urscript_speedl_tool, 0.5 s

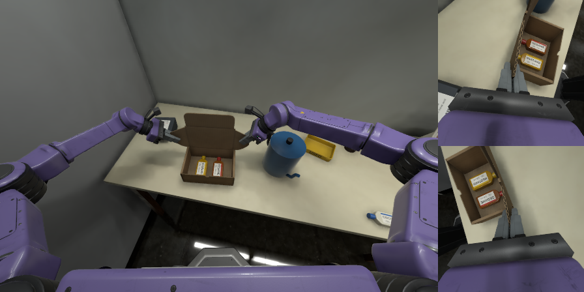R 107 537 450, -50 85 17, 30 -1 95, 6. L -192 553 474, 74 66 11, 15 1 -99, 7. Base. Camera 703, 0 79 62, 100 0 0

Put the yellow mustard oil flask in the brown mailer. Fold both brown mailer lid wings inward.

speedl(in_tool([0.004, -0.029, 0.003, -0.36, 0.00, 0.59]), a=5) # right
rq_move(245) # right
speedl(in_tool([0.003, 0.033, 0.006, 0.52, 0.00, -0.46]), a=5) # left
rq_move(238) # left
set_base([0.000, 0.000, 0.000])
